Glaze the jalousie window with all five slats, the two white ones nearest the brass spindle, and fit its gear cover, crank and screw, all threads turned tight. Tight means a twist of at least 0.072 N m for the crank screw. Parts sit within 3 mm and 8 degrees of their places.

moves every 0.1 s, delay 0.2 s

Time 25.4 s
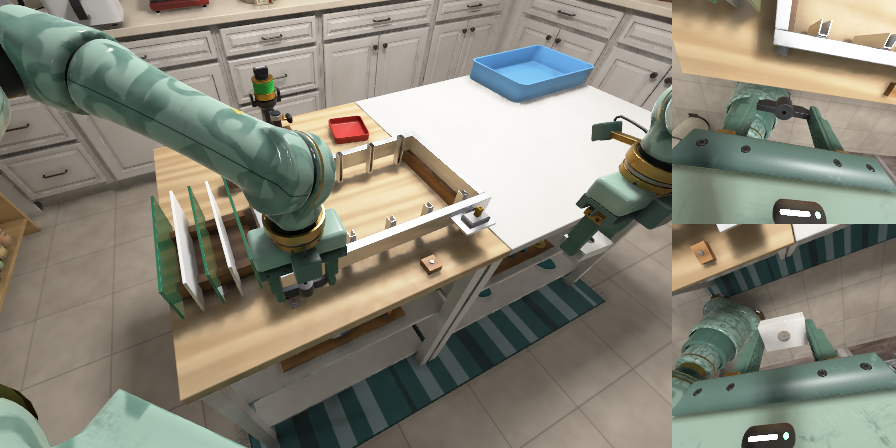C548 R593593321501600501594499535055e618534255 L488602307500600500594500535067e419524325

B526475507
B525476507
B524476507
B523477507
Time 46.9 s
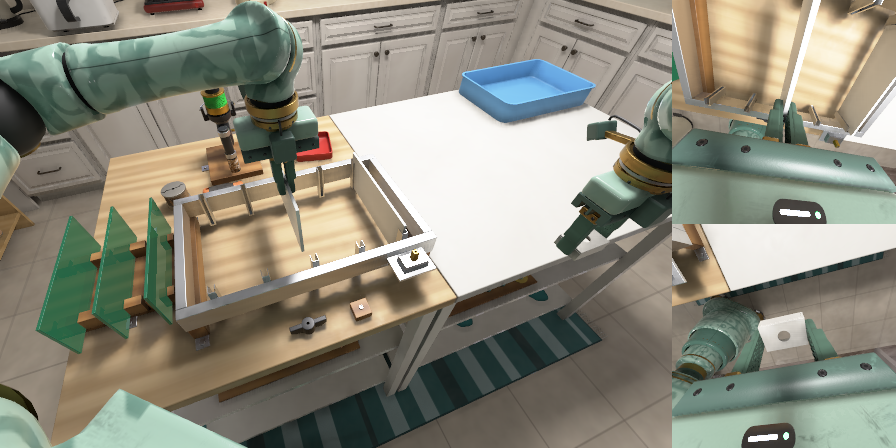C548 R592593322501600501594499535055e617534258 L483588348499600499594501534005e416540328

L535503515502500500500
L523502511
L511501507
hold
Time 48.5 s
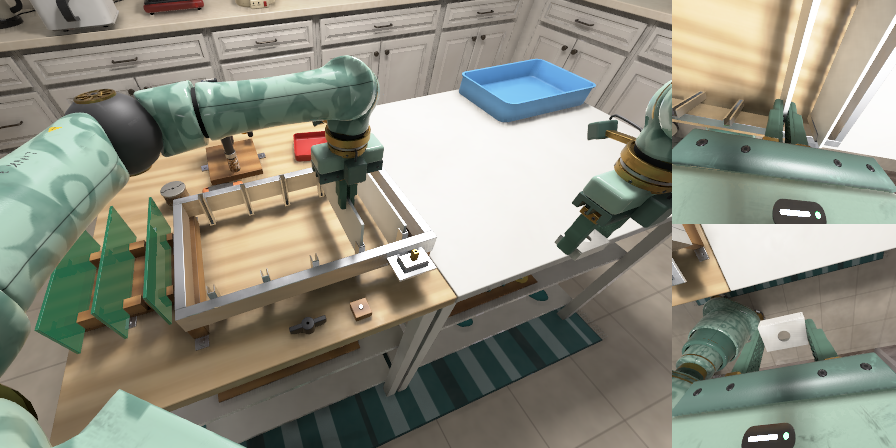C548 R592592322501600501594499535055e617533258 L503607353499600500594501534005e434552330

L499513502
L500507502
L500503502
hold
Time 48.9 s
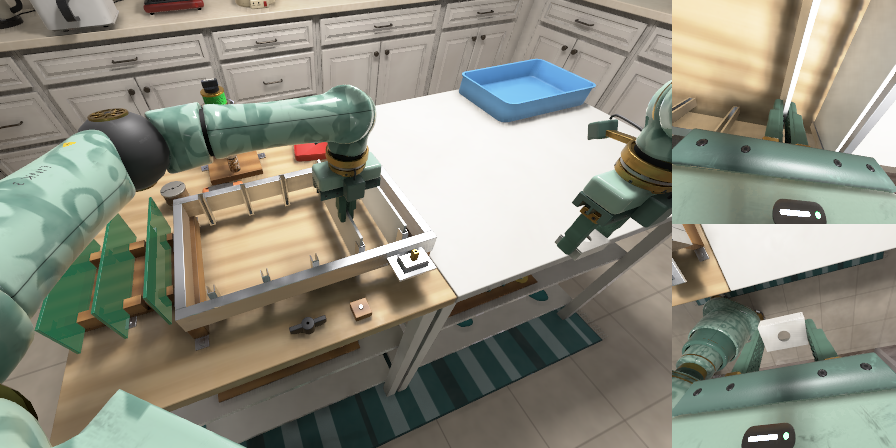C548 R592592322501600501594499535055e617533258 L503613354499600500594501534005e434555329

hold
L499504502500500500522
hold
hold
hold
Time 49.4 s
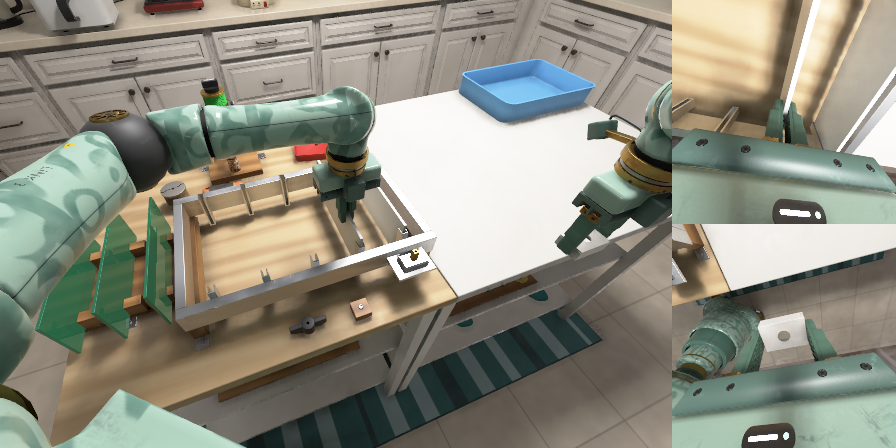C548 R592592322501600501594499535055e617533258 L503613353499600500594501534027e434555329

L500496501
L500485501
L496472501
L490462499
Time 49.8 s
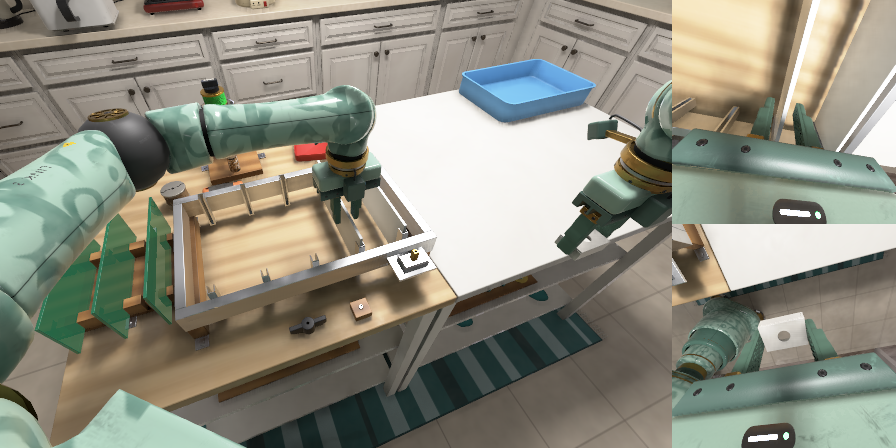C548 R592592322501600501594499535055e617533258 L503610353499600501594500535027e434553330

L480461495
L467468491
L457481489
L451493487
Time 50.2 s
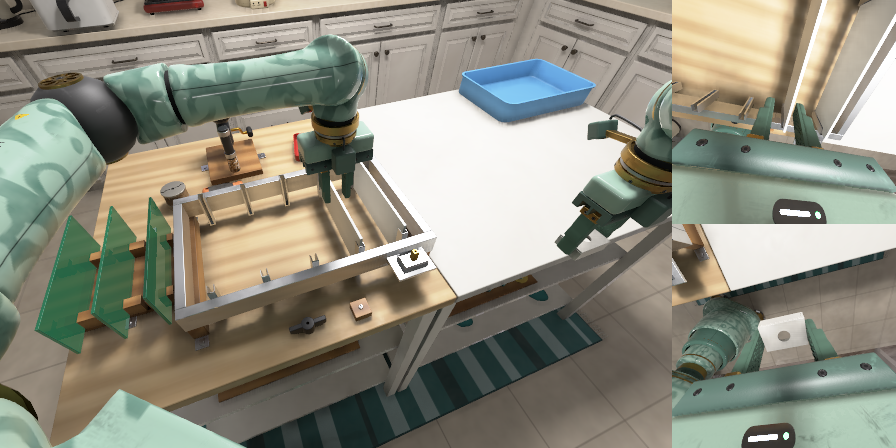C548 R592592322500600501594499535055e617533258 L495593351499600501594500535027e424543330

L449503486
L449507486
L449509485
L449510486
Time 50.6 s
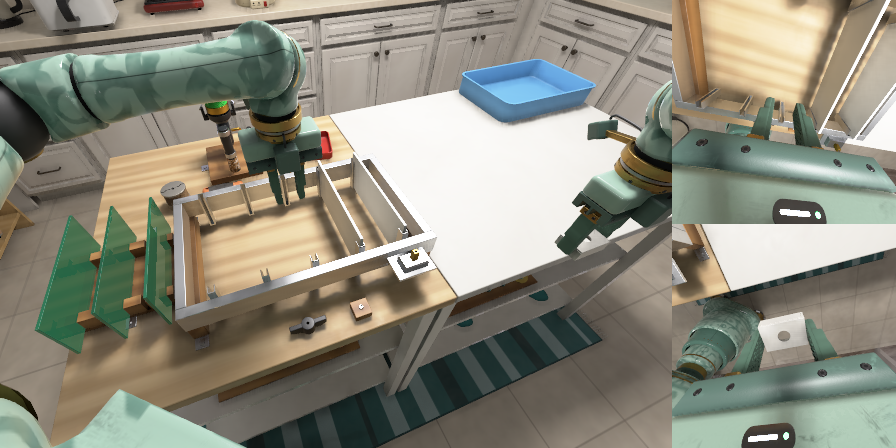C548 R592592322500600501594499535055e617533258 L473592344500600501594500534027e403542322

L448510486
L448510486
L448510485
L448509486
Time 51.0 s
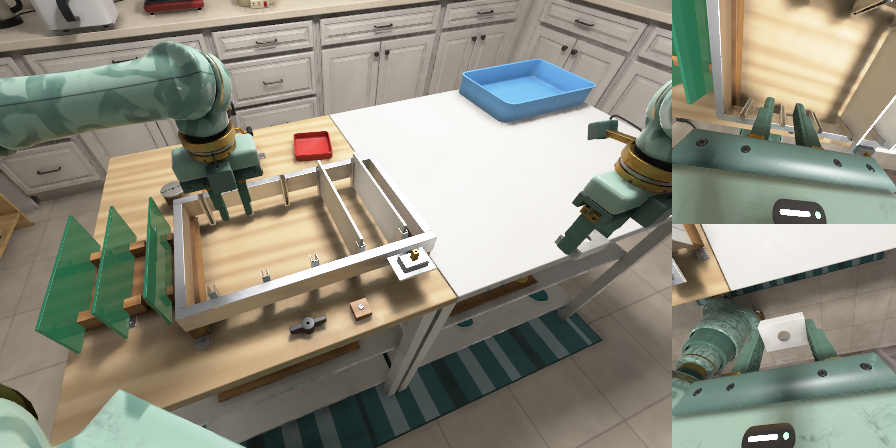C548 R592592322500600501594499535055e617533258 L451595337499600501594500534027e384542308

L449509486
L449510486
L454512487499500500500
L461516490
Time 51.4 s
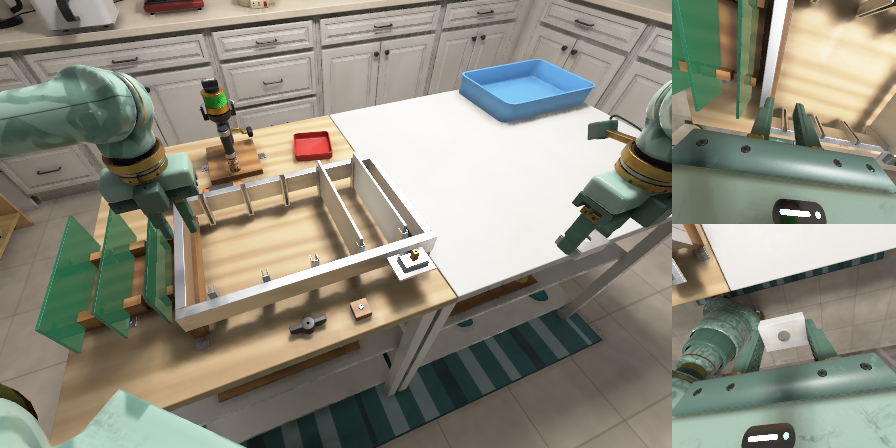C548 R592592322500600501594499535055e617533258 L427598329500600501594500534027e370540289

L473525494
L486535499
L495536501
L499530502
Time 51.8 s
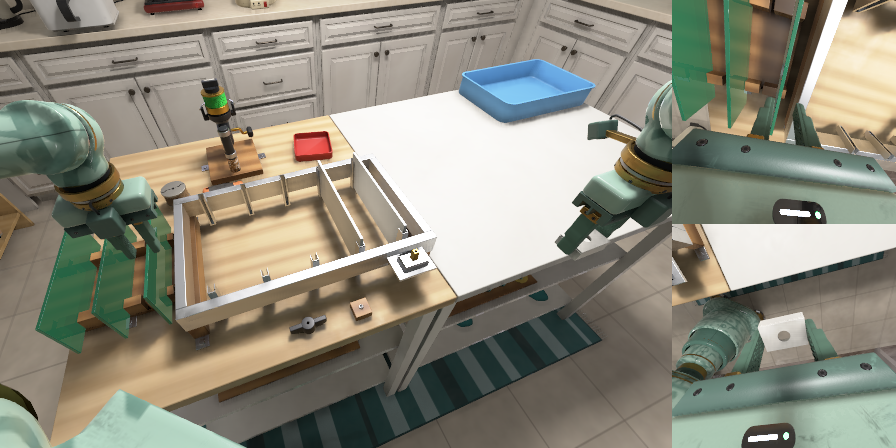C548 R592592322501600501594499535055e617533258 L417609326499600500594501534027e365539279

L499519501
hold
hold
L499502502
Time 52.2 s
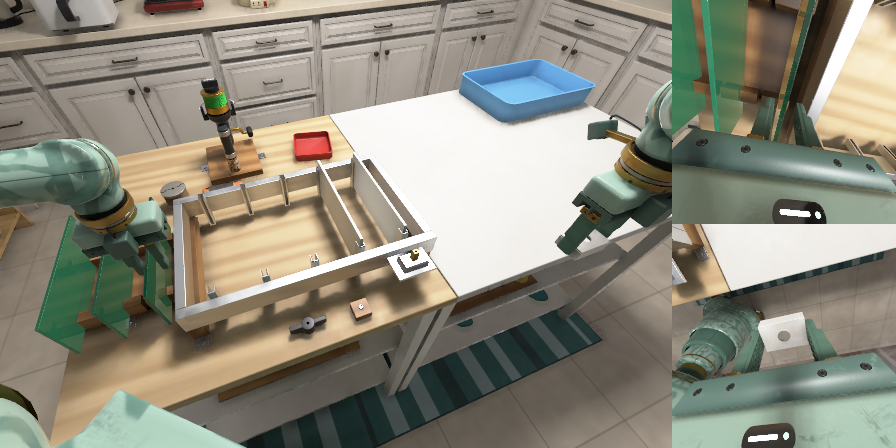C548 R592592322501600501594499535055e617533258 L417615326499600500594501534027e366540281

hold
L499503502500500500473
hold
hold
hold
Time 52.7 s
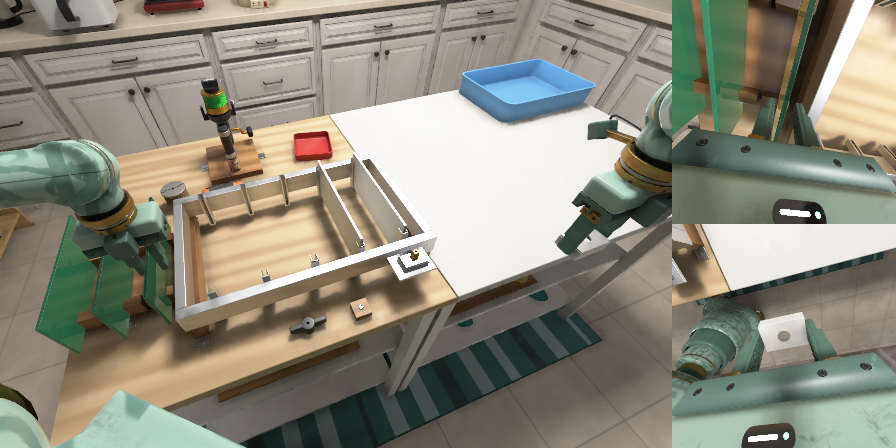C548 R592592322501600501594499535055e617533258 L417615326499600501594501534005e366540281

L500496502
L500486502
L500473502
L501461503
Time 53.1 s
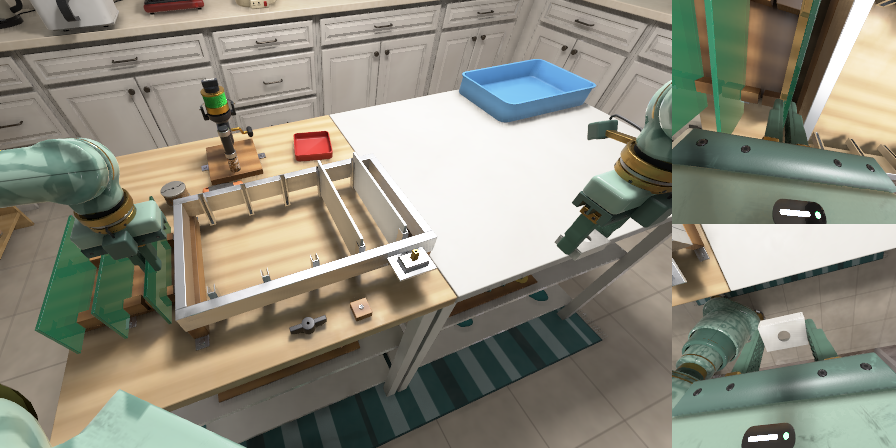C548 R592592322501600501594499535055e617533258 L417612326499600500594501534006e366540280

L506456504
L514460507
L525469511
L537481515
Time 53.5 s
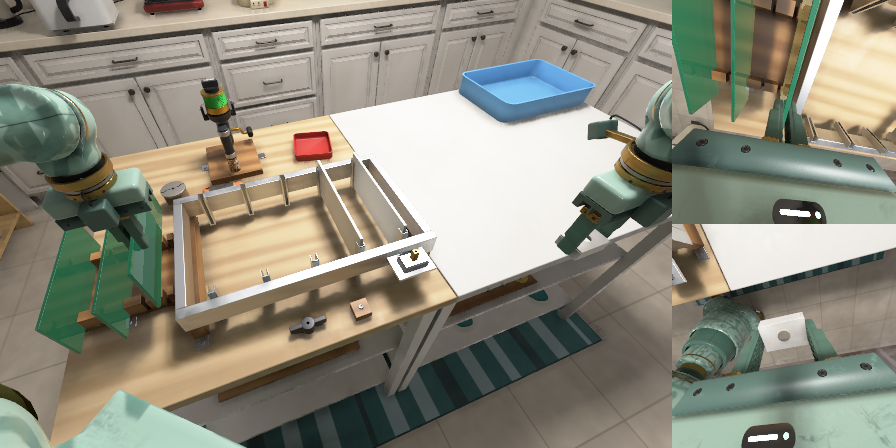C548 R592592322501600501594499535055e617533258 L420595327499600500594501535006e366538281

L545490518
L547495518e530503548
L548495517
L548495517
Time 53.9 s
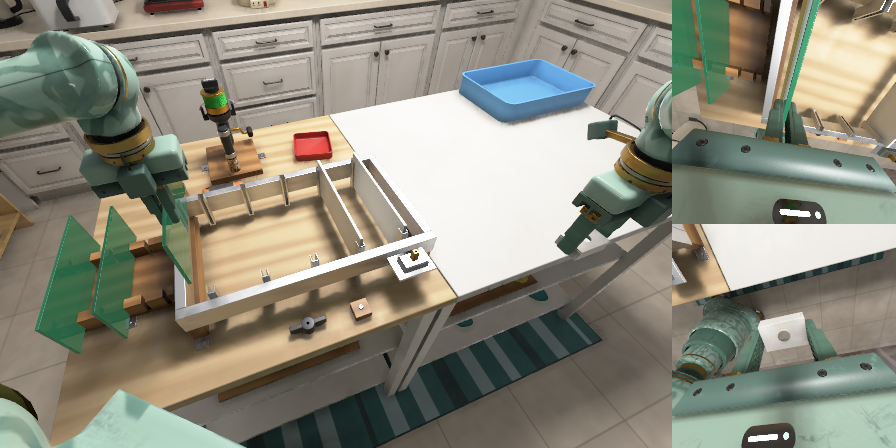C548 R592593322501600501594499535055e617534258 L439589333499600500594501535006e375541298

L548496518
L547496518
L548496517
L548496517
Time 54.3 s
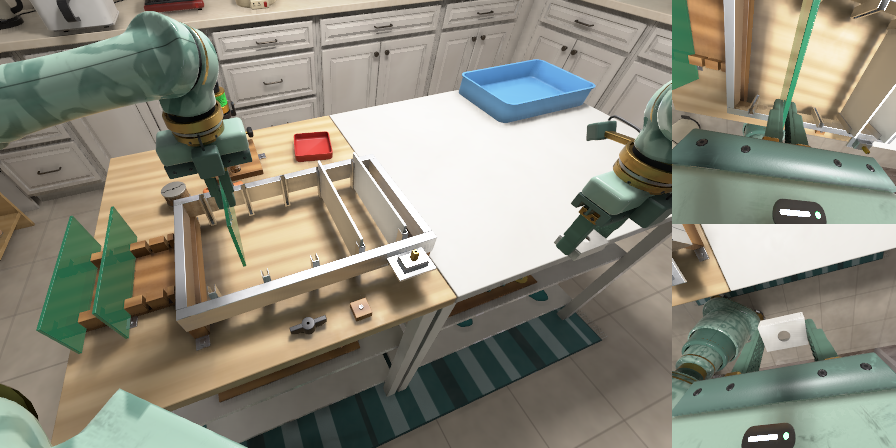C548 R592593322501600501594499535055e617534258 L460587340499600500594501535006e392542315

L543498516
L535501514
L524506511
L513512507
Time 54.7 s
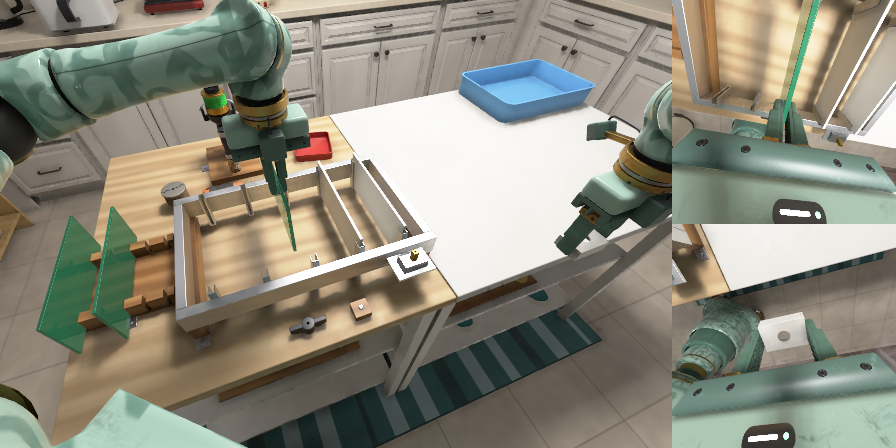C548 R592593322501600501594499535055e617534258 L480586346499600500594501534006e408542325

L505513504
hold
hold
L499501502
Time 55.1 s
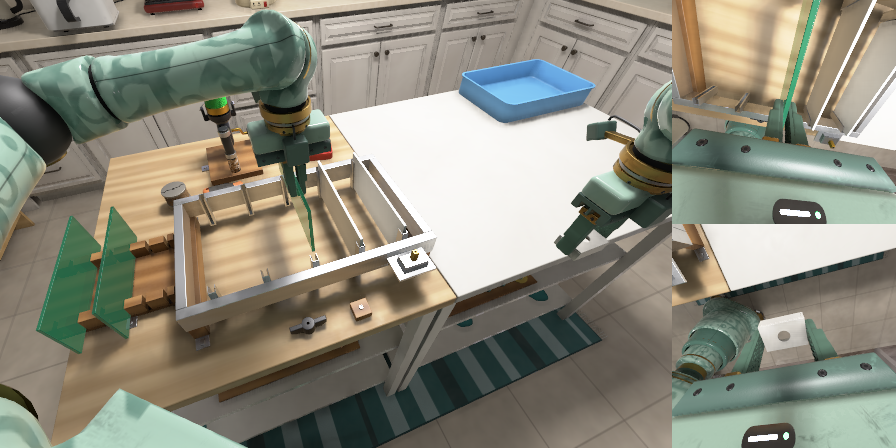C548 R592593322501600501594499535055e617534258 L482590347499600500594501535006e412544326

hold
L500503500
L501507497501500501500
L501511497
L501513500501500500500
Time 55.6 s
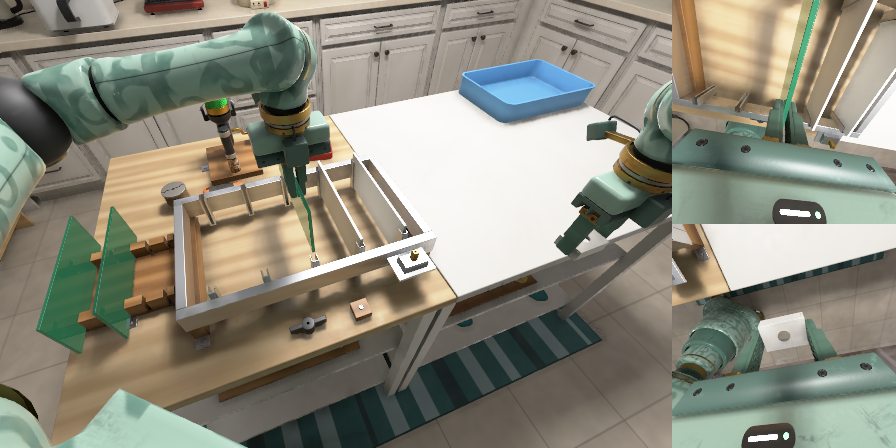C548 R592593322501600501594499535055e617534258 L482590347499600500594501534006e412544326

L500515501
L499519502
L500524502
L500531502
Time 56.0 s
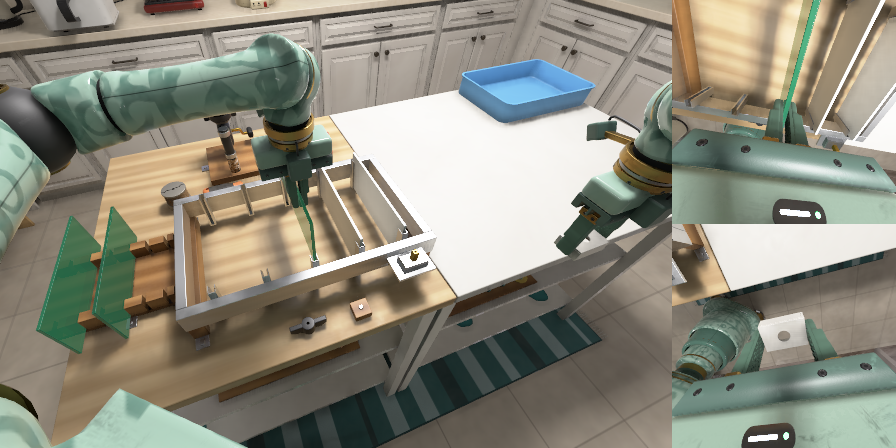C548 R592593322501600501594499535055e617534258 L483596346499600501594501534006e412548326

L500532502
L499527502e508514501
L499520502
L500515502
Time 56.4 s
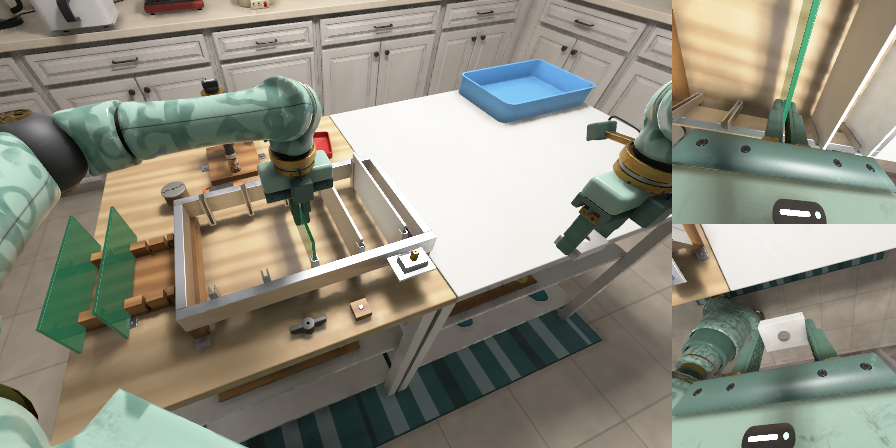C548 R592593322501600501594499535055e617534258 L483609346499600501594501534006e412556325

L500510502
hold
hold
L499503502
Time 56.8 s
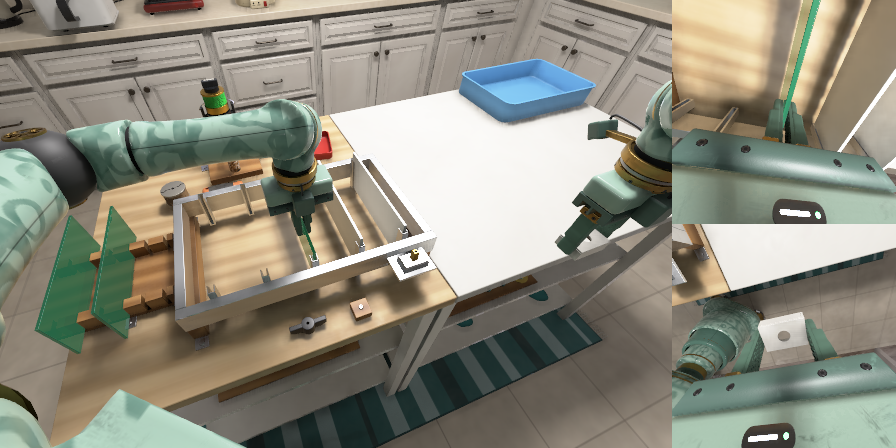C548 R592592322501600501594499535055e617533258 L483613346499600501594501534006e412558324

hold
L499504502500500500522
hold
hold
hold
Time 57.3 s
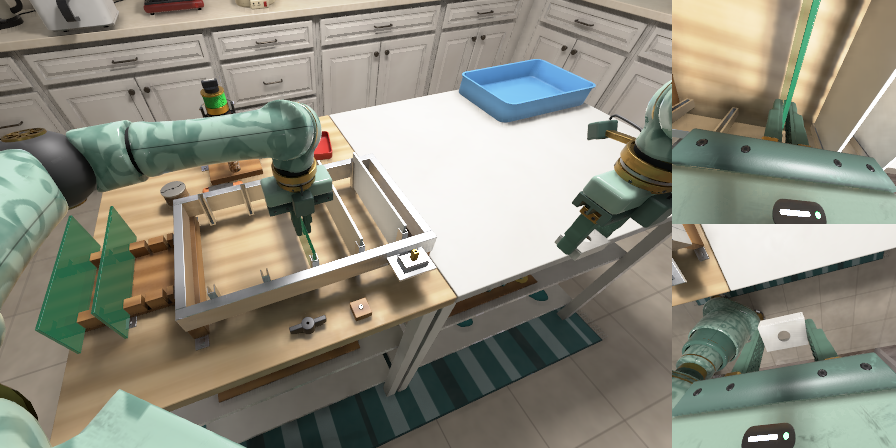C548 R592592322501600501594499535055e617534258 L482613346499600501594500534028e412558324

L500496501
L500485502
L499471502
L498459501
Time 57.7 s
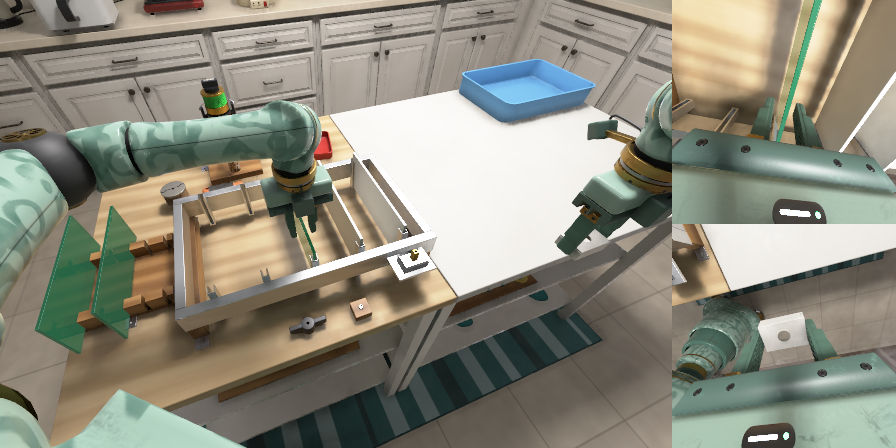C548 R592592322501600501594499535055e617533258 L483610346499600502594500534028e412556324

L491458499
L481466496
L468480492
L456495488
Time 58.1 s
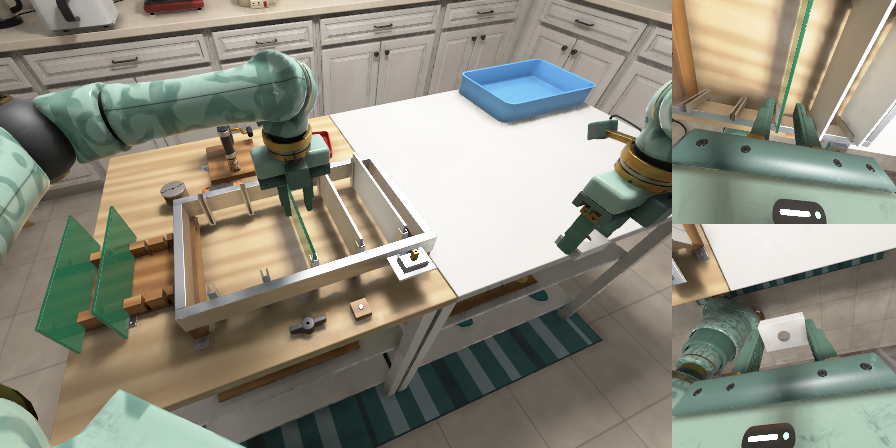C548 R592592322500600501594499535055e617533258 L480594345499600502594500534028e407545324

L449505486
L448508486
L448510486498500500500
L448510486
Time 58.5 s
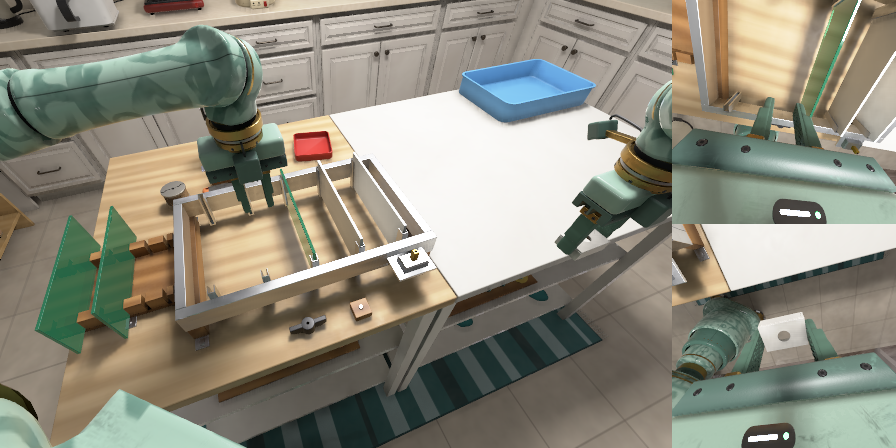C548 R592592322500600501594499535055e617534258 L458591338499600502594500535028e389544313

L447510486
L448510486
L448510486
L448509486
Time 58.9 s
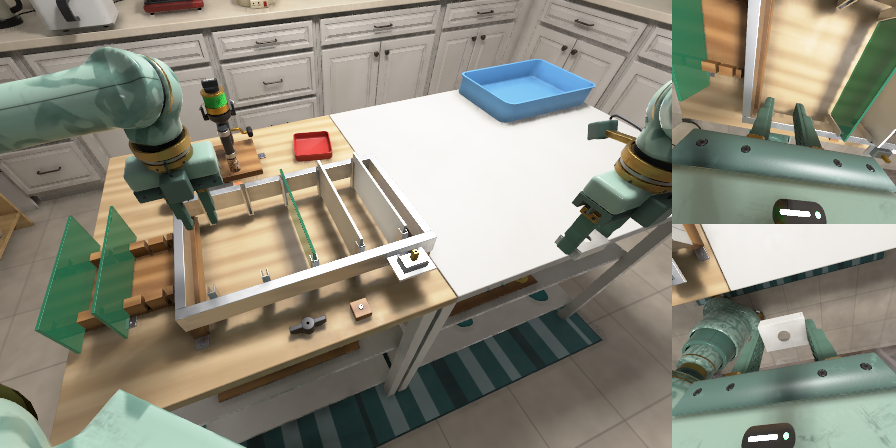C548 R592592322500600501594499535055e617534258 L438594332499600501594500534028e372541294

L448509486
L447509486
L452511487
L459516490
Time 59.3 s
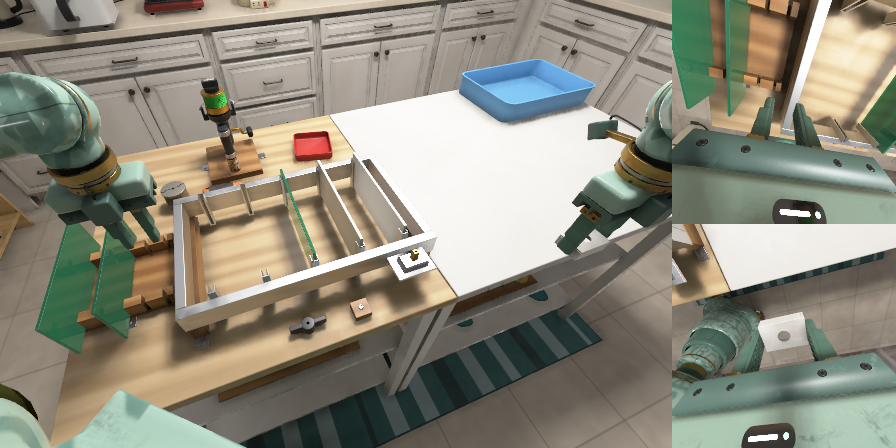C548 R592592322500600501594499535055e617534258 L415597325499600501594500534028e363536273

L471524494
L484534498
L494537500
L498530502
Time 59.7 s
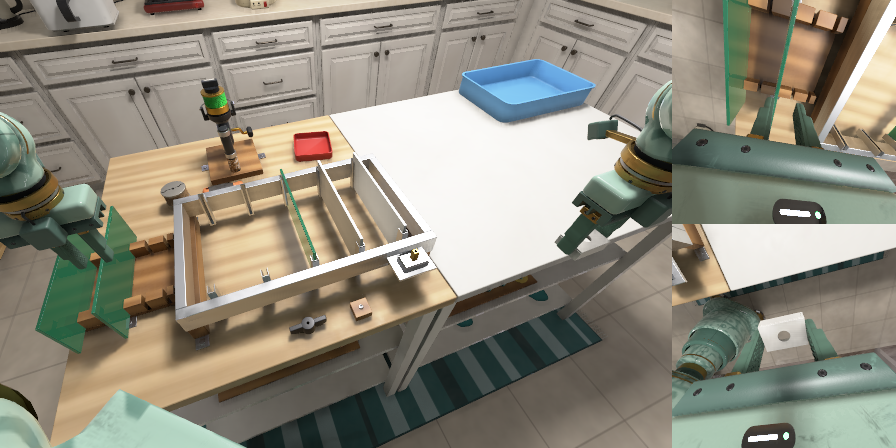C548 R592592322500600501594499535055e617534258 L400605320499600500594501534028e362535264

L499519502
hold
L499503501
hold
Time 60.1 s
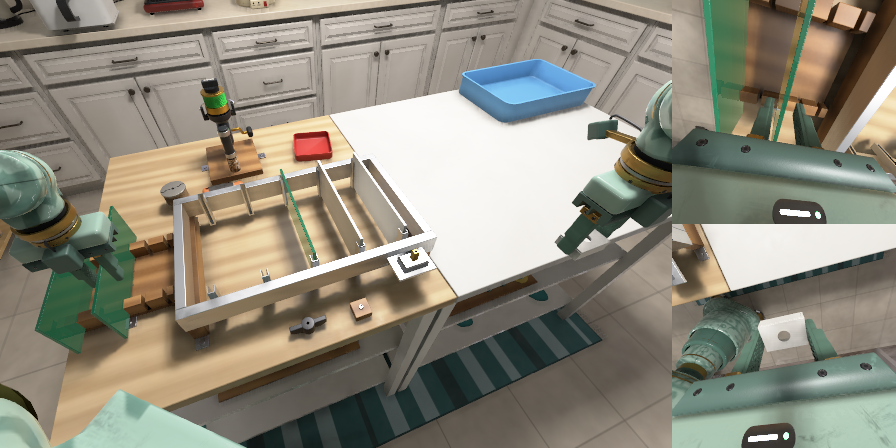C548 R592592322501600501594499535055e617533258 L400615320499600500594501534028e362536267

hold
L499502502500500499473
hold
hold
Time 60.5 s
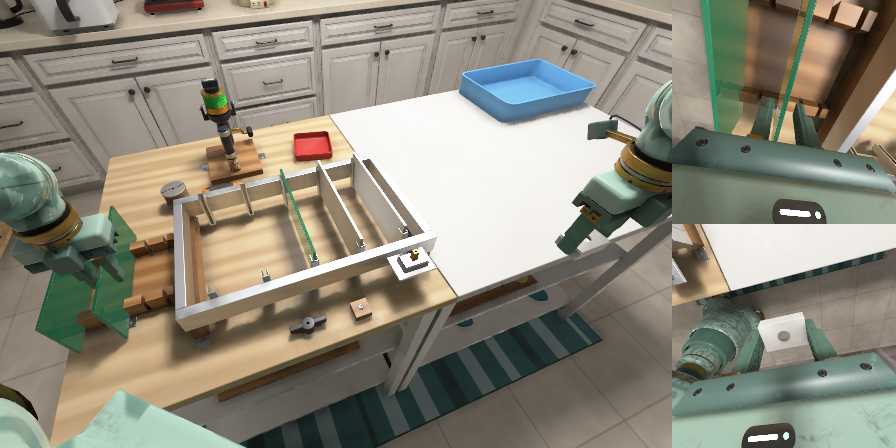C548 R592592322501600501594499535055e617533258 L400615320499600500594501534027e362535266

hold
L500497502
L500488502e498498487
L500475502e498497484
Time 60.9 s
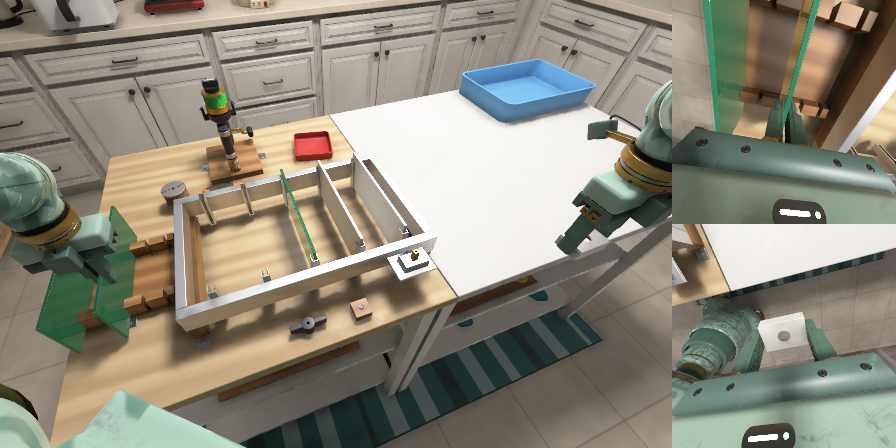C548 R592592322501600501594499535055e617534258 L400615319499600500594501534005e362535266

L500463502500500500500e498494483
L505458504
L512460507
L522469510
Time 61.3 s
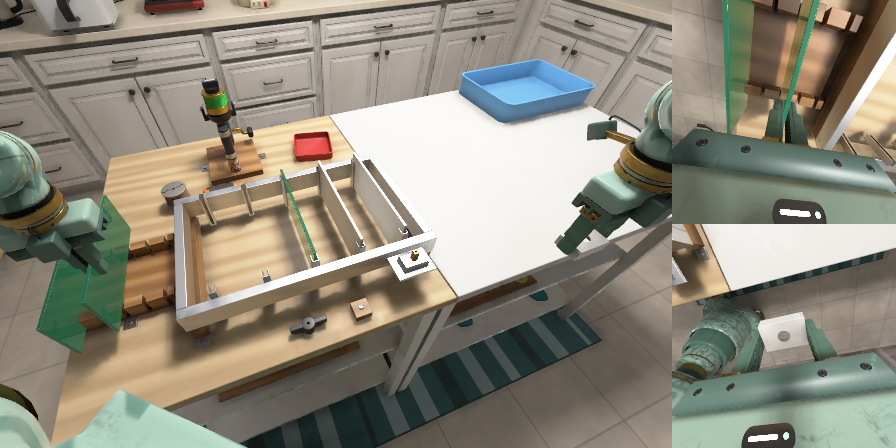C548 R592593322501600501594499535055e617534258 L400602320500600500594501535006e362534263

L534479513
L542488516
L545492517
L546495517
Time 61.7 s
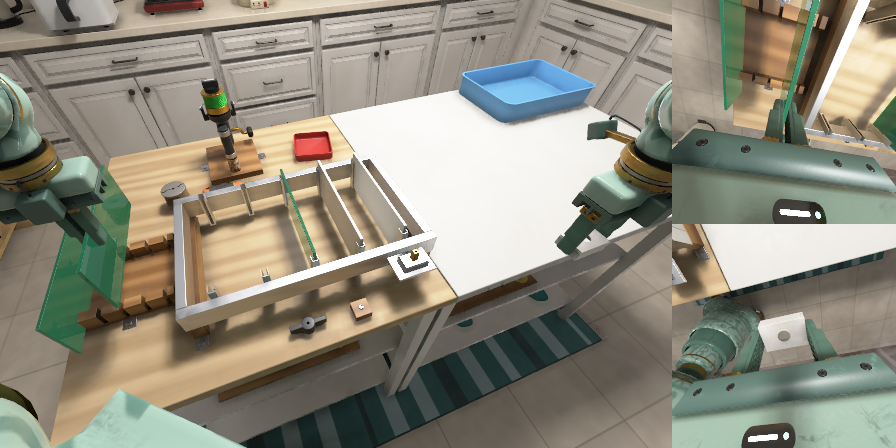C548 R592592322501600501594499535055e617534258 L412590324499600500594501535005e364535275

L546497517
L546497517e527512549
L546496517e532508548
L545496517e536505546
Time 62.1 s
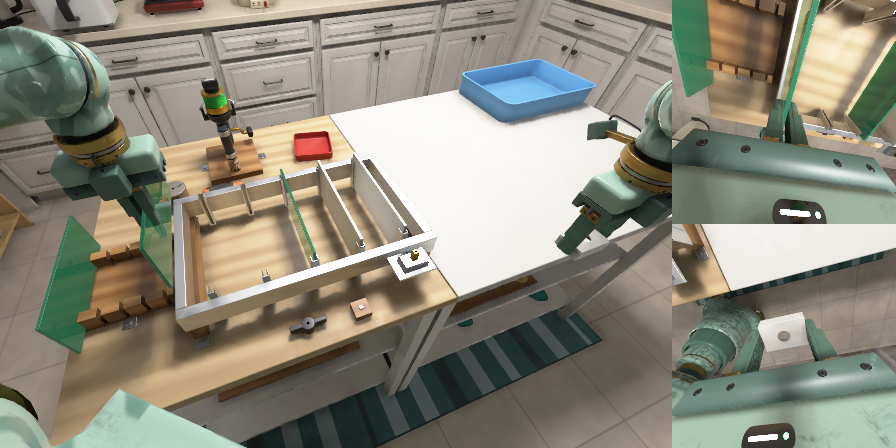C548 R592592322501600501594499535055e617533258 L433587330499600500594501535005e373542295

L545497517501500500500
L541499515
L533501513
L522507509
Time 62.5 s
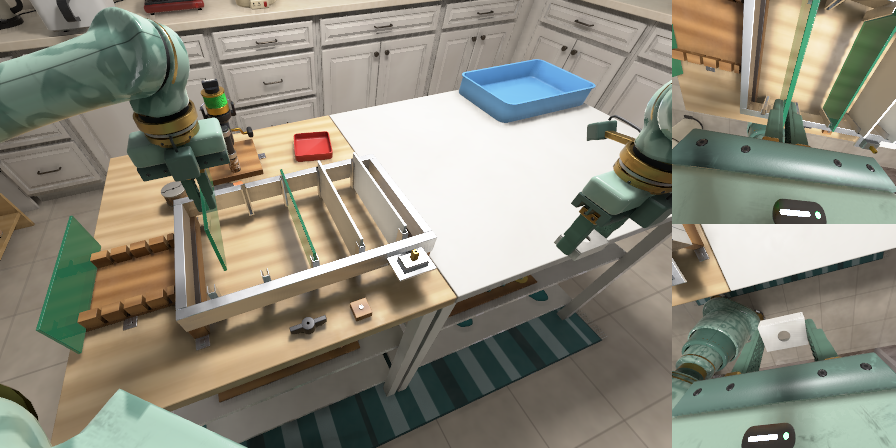C548 R592593322501600501594499535055e617534258 L453585337499600500594501535005e387545311

L512513506
L504513503
L500507502
hold
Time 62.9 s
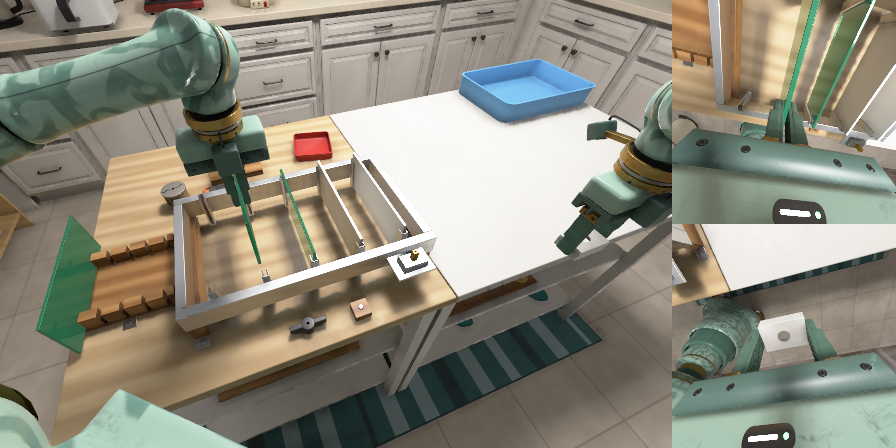C548 R592593322501600501594499535055e617534258 L461589340499600500594501535005e393547316

hold
L501506499
L502510496
L502513497
